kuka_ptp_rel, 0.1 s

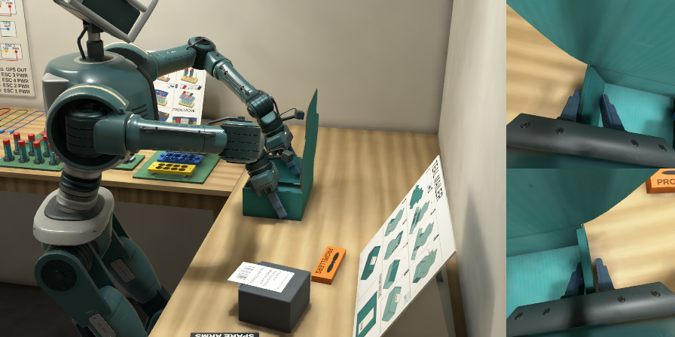R joints 86 5 -109 94 59 -82 107, 467 9 24, 44 -17 -88, -20 -98 9, 20. L joints 93 55 -113 109 58 -49 55, 521 226 55, 50 -12 -86, -24 -97 0, 35. Torso joints 408. Base. Camera 352 -1515 779, 2 92 -38, 100 -3 0

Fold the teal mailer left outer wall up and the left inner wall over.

L: PTP_REL {A1 -0.47, A2 -0.33, A3 -0.23, A4 -0.41, A5 -1.12, A6 -0.42, A7 0.65}
L: GRIP(25.3)
